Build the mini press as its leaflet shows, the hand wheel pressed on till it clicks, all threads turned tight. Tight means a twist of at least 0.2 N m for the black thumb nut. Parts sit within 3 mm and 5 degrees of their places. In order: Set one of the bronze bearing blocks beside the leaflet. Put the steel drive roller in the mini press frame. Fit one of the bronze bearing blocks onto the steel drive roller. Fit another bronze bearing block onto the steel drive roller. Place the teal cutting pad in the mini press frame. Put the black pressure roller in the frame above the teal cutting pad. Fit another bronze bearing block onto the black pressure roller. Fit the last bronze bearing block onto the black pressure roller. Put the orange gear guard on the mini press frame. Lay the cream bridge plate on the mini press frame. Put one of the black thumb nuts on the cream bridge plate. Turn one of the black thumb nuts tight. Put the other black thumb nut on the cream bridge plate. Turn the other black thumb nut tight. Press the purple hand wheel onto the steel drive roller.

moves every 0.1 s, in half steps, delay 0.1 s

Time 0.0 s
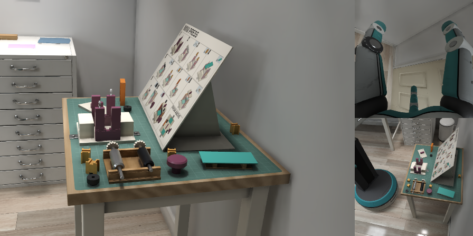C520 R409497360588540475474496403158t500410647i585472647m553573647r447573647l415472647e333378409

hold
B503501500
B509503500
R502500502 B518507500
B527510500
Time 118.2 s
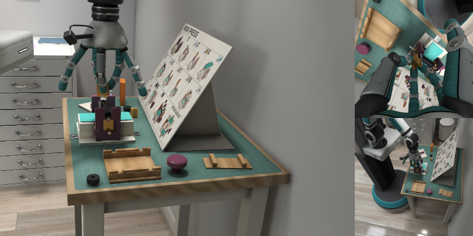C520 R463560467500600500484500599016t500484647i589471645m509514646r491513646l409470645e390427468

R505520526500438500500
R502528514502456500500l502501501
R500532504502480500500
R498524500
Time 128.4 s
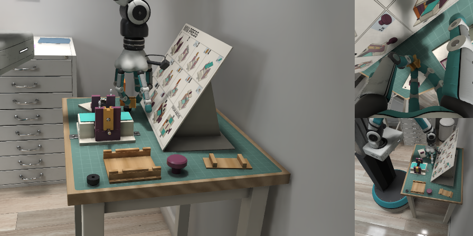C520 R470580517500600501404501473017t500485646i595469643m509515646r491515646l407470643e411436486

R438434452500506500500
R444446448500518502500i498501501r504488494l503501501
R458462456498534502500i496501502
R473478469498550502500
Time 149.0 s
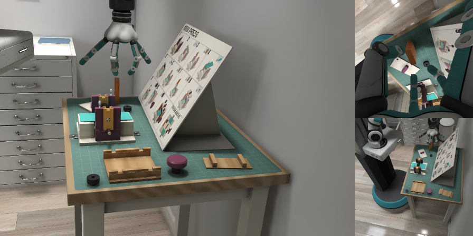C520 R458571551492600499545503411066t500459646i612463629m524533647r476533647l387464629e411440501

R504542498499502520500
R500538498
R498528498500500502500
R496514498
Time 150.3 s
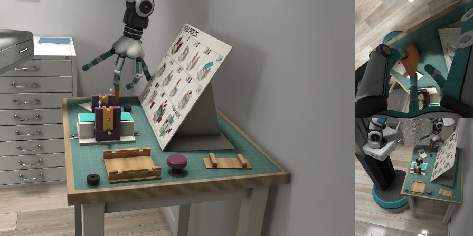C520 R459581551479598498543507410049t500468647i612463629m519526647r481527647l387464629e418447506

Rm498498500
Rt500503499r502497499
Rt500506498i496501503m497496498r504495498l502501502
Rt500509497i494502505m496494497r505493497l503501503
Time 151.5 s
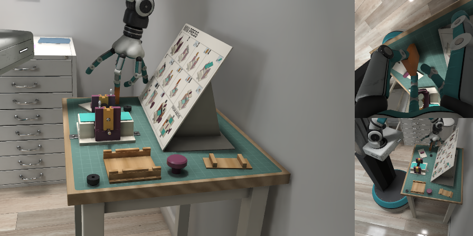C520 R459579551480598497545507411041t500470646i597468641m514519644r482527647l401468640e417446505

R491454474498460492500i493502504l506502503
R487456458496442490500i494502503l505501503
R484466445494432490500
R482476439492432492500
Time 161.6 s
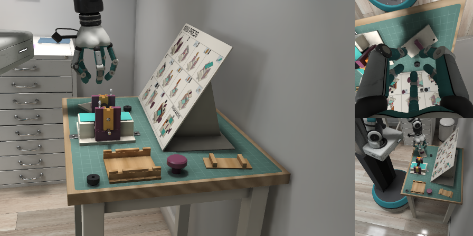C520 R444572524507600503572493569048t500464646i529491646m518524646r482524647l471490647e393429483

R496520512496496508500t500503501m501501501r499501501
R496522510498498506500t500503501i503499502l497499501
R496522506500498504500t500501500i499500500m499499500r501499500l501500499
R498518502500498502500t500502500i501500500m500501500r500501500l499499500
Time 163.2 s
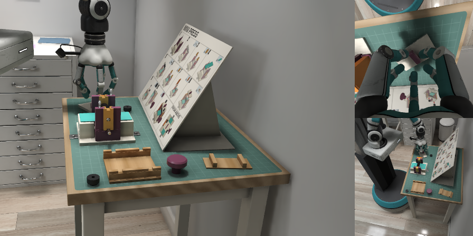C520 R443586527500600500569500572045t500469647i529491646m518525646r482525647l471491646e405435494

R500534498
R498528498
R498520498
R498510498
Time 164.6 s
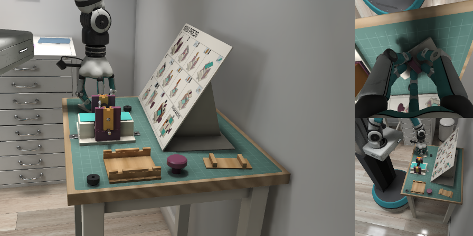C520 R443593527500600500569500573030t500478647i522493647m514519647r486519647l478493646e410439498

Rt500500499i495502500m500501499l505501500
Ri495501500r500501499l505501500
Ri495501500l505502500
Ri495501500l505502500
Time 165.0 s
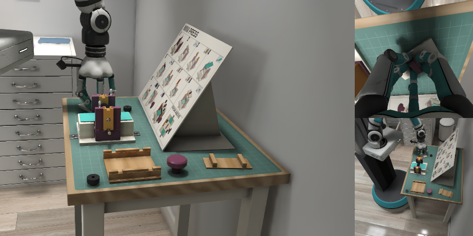C520 R443593527499600500569500573031t500478646i517494647m515520646r486519647l483494647e410439498

Ri495502500l505502500
Ri495502500l505502500
Ri499501500
Rt500502499i495502497m497497499r504496498l505501497
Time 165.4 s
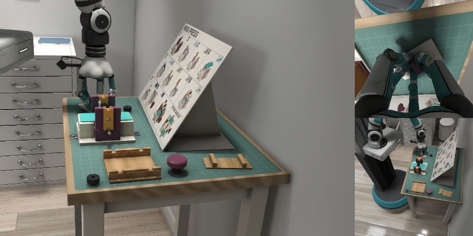C520 R443593527499600500569500573031t500478646i514496648m515520646r486519647l487496648e410439498

Rt500506498i490503494m495493497r506492496l509503494
Rt500508497i487504492m493490495r508489494l512504492
Rt500506497m493491495
Rm493494496r507494496l512502493
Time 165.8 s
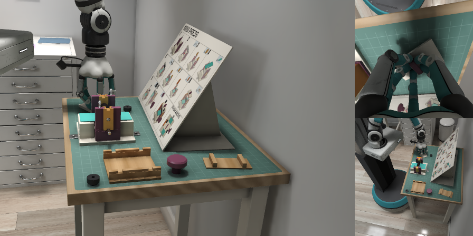C520 R443593527499600500569500573022t500482645i513497646m513515645r487514645l488498646e410439498

Ri487502493r507496497l512501493
Rm493496496
Ri487501492r507497496l513500492
Rm493497496l513500493
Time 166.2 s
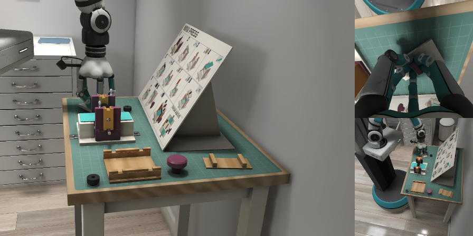C520 R443593527499600500569500573021t500482644i513497646m513515645r487514645l488498646e410439498

Ri487500493r508497496l512499493
R498494500m493497497l512499494
R498476498r508498497
R500452496500502500500m492498497
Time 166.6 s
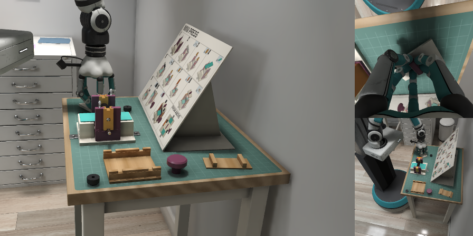C520 R443591528500600500569500573022t500482644i513497646m513515644r488514644l488497646e408438497

R502428490500506500500i487500493l513499493
R503414480500510500500
R507408460500514500500i487499493
R516410441500518500500r509498497l513498493
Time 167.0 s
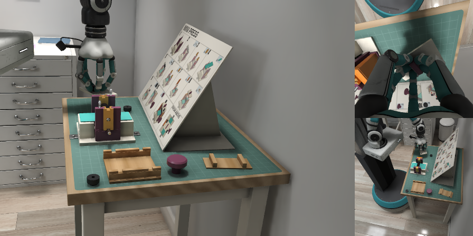C520 R444574523500600500574500567022t500482644i513497646m513515645r488514644l488497646e396430485

R523422425500522500500
R525438413500524500500r509499497
R529454403498524500500
R532466397498524500500i487499493m491498497
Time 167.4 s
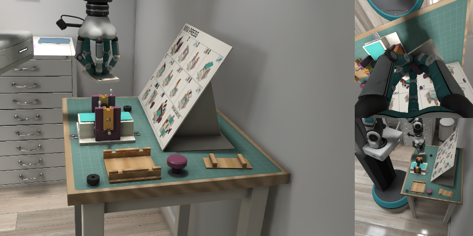C520 R450560505500600501584499554022t500482644i513497646m513515645r488514645l488497646e385426473

R530480401498526500500l513497493
R527494407498526500500i486498493m491499497
R523506421498522500500
R518516437498520500500r510499497
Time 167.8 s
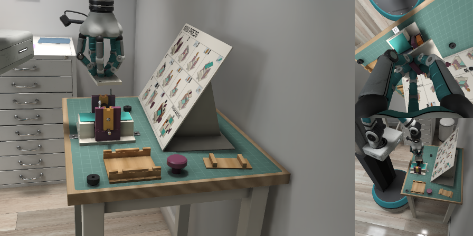C520 R457558486500600501593500538022t500482644i513496646m513515645r488514645l488497646e384426470

R511524462498514500500r510500497
R505528484498508500500
R500518494
hold
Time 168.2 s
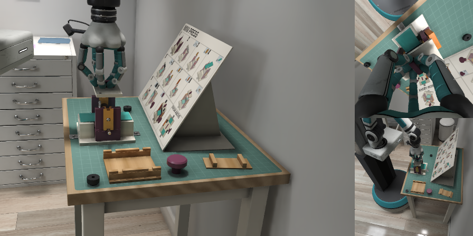C520 R458563481500600500595500531022t500482644i513496646m513515645r488514645l488497646e389427470

hold
hold
R498500498
R496504498498500498500
R494508498i486497492m490500497l513496493
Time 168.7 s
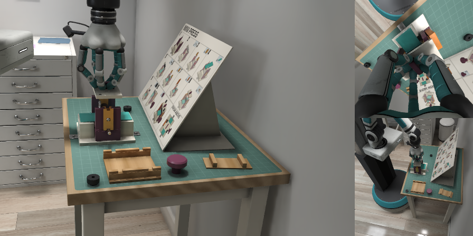C520 R458563481500600500595500531022t500482644i513496646m513515645r488514645l488497646e389427470

R496508498500502498500
R498508498
R500510498
R498510498
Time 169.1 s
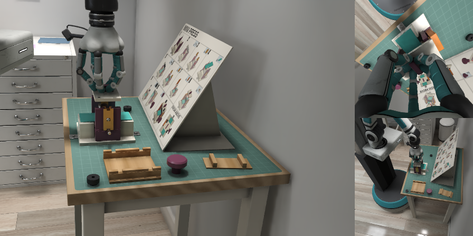C520 R458566481501600499595499530022t500482644i513496646m513516645r488514645l488496646e391427471

R498508498
R498508498
R500508498
R500508498
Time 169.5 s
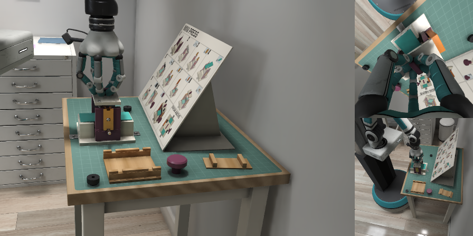C520 R458568481501600499595499530022t500482644i513496646m513516645r488514645l488496646e393427471

R498510498
R498508498
hold
R498498498
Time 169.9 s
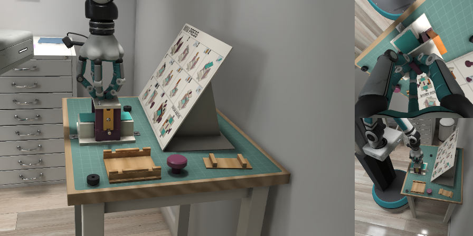C520 R458570481501600499595499530022t500482644i513496646m513515644r488514645l488496646e394428471

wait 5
Rt500503499i492499497m496499499r505499499l508498497
Rt500501500i499500500m499500500r501500500l501500500
Rt500499500i501500500m500501500r500501500l499500500
Rm500501500r500501500
Rt500499499i501499499l499499499
Rt500498500m500502500r500502500
Rt500495500i504497500m502505500r498505500l496497500
Rt500494501i508496500m503508500r497508500l492496500
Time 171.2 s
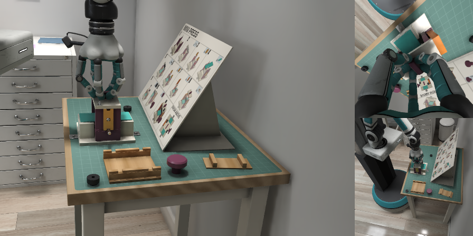C520 R458570481501600499595499530026t500480644i515496646m515516645r486515645l486496646e394428471

Rt500495502i510496501m504509501r496509501l489496501
Rm502505502r498505502
Rt500498501m500501501r500501501
Ri503499501m499498501
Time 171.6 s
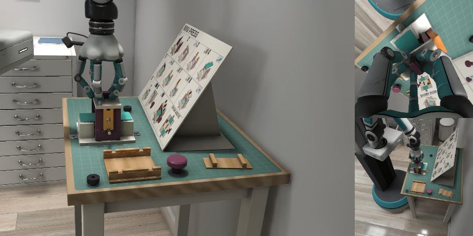C520 R458570481501600499595499530041t500474646i524492646m518525646r483523646l476492646e394428471

Ri503499501
Rm499498500
hold
R498490498t500499500i504499500r500501500l499500500
R498472498i504499501
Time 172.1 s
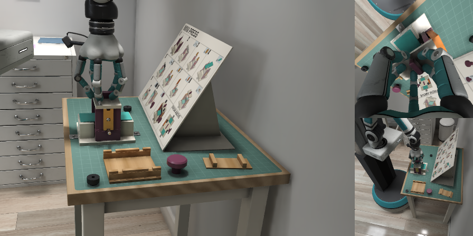C520 R458569481501600500595499530039t500473646i526491647m516522646r484522646l474492647e393428471

R502458510500492500500i501500500
R507456536500480500500
R512466564500470500500
R517484585500464502500i499500500
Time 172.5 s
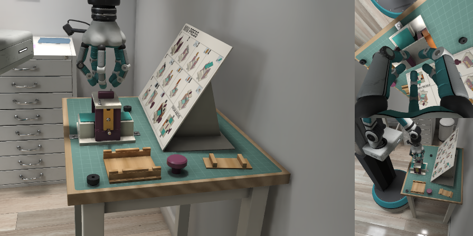C520 R459560489502600499591499542040t500472646i528491647m516522646r484523646l474492647e388427471

R521500597500464502500
R522510601502466500500
R521518599502466500500
R519530595502466502500
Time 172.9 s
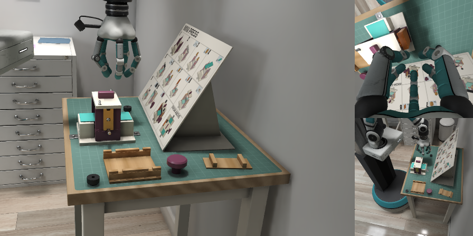C520 R464562510501600499576500565040t500472646i527491647m516522646r484523646l474492647e397429479

R517542587502468502500
R515554577504472500500
R512560560504476498500
R509562540502480498500
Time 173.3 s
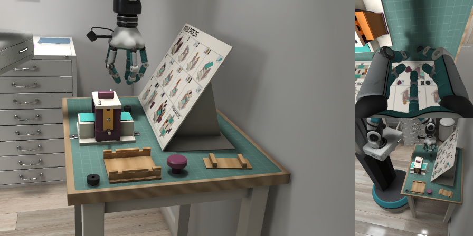C520 R467574528500600500560500580040t500472646i527491647m516522646r484523646l474492647e409436490

R503558522502486500500
R500550508502492500500
R500536500
R498516498
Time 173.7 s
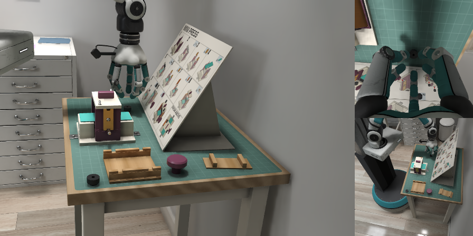C520 R468585531500600500554500584040t500472646i527491647m516522646r484523646l474492647e416441496

hold
hold
hold
R500512498500498500500
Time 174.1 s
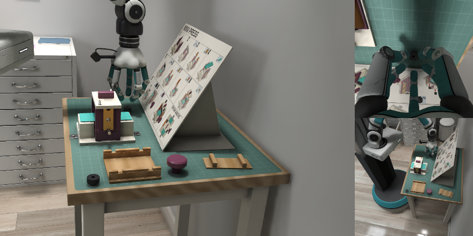C520 R467585531500600500554500584040t500472646i527491647m516522646r484523646l474492647e416441496

R500526498
R500534498
R498534498
R498528498
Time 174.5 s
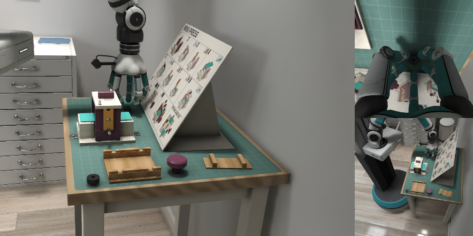C520 R468592531500600500554500584040t500472646i527491647m516522646r484523646l474492647e420445499

R496520498
R496510498
R498502498
hold
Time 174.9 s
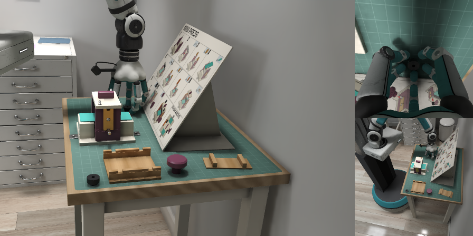C520 R468595531500600500554500584040t500472646i527491647m516522646r484523646l474492647e422447500

hold
Rt500501500i498501500m499499500r500499500l502500500
Rt500504500i495502500m497496500r502496500l505501500
Ri495502500
Rt500504500i495502500m497496500r503497500l505502500
Rt500504500i495502500m497496500r503496500l505502500
Rt500504500i495502500m497496500l505502500
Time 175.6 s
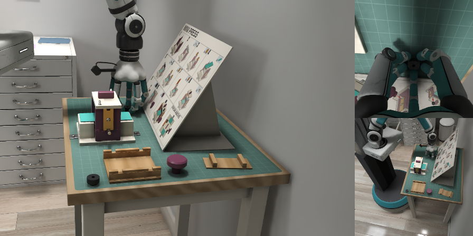C520 R468595531500600500554500584031t500477646i522493647m514518647r486519646l479493647e422447500

Rt500504500i494502500m497496500r503496500l505502500
Rt500504500i494502500m497496500r503496500l505502500
Rt500504500i499500499m500500499r503496500l501500499
Rt500499500m500500499r503496500
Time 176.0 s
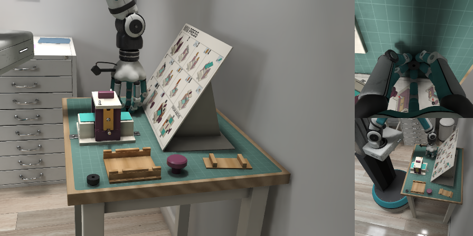C520 R468595531500600500554500584023t500481647i518494648m511516648r489515647l482494648e422446500

Rt500502499i493502497m496495497r502497498l507502497
Rt500506497i487504494m492490495r505493495l512504495
Rt500509496i485505493m492489494r506492494l514505494
hold
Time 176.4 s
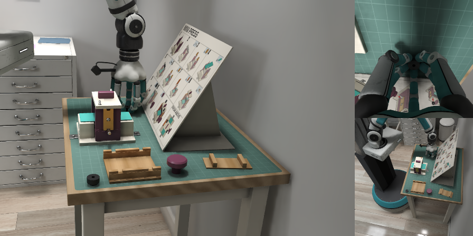C520 R468595531500600500554500584020t500482646i517495647m511515647r490514646l483494647e422447500

Rl513505493
Ri486504493m493489494r506491494
Rt500508496
Ri485504493l514505493
Ri485504492m492488493l514505492
